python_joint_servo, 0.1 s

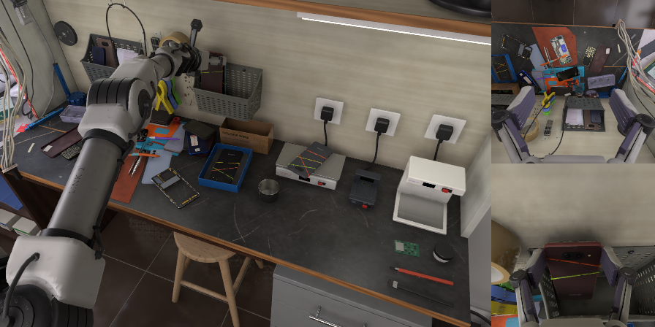R joints 109 -16 37 -52 -15 -119, 919 -71 1049, 90 0 -44, 0 -100 2, 74. L joints 157 0 69 0 -88 0, 564 249 1266, 0 0 -100, 0 100 0, 96. Torso joints 620. Camera 8 -573 1598, 66 29 -70, 38 -93 -2
right.servo_j([1.902, -0.279, 0.643, -0.899, -0.256, -2.075])
right.gripper.move(0.074)
left.servo_j([2.741, 0.000, 1.198, -0.001, -1.540, 0.000])
left.gripper.move(0.096)
torso.move(0.620)

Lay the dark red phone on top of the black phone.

right.servo_j([2.002, -0.292, 0.738, -0.892, -0.255, -2.085])
right.gripper.move(0.060)
left.servo_j([2.742, 0.000, 1.199, -0.001, -1.540, 0.000])
